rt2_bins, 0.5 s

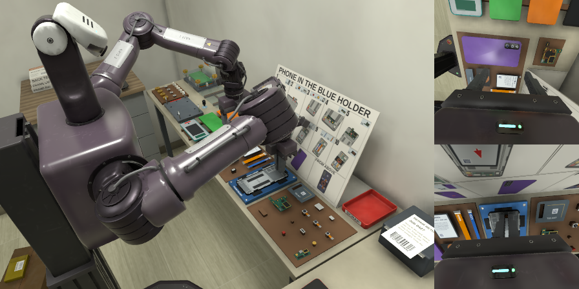R 550 -10 39, 0 -1 -100, 0 -100 1, 7. L 527 223 96, 0 0 -100, 100 0 0, 81. Base. Camera 75 -651 723, 31 75 -58, 88 -45 -11

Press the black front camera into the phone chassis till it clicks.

0 128 128 120 129 128 127 255 128 128 128 128 128 128 67 128 128 128
